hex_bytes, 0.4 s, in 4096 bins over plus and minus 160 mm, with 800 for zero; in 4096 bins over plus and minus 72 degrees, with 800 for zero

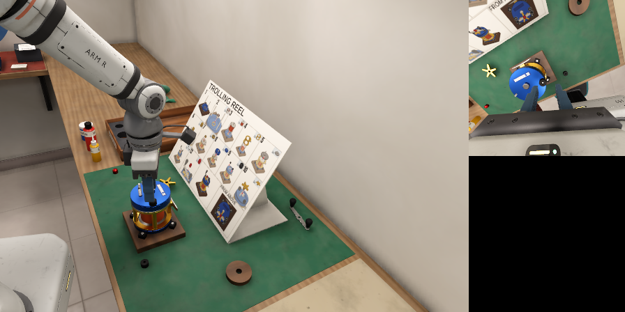R -154 481 567, 0 100 0, 12 0 -99, 35. Base. Camera 1450, 4 55 83, 100 -7 0

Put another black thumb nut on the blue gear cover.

772A0782B8068034E3AF8800800800
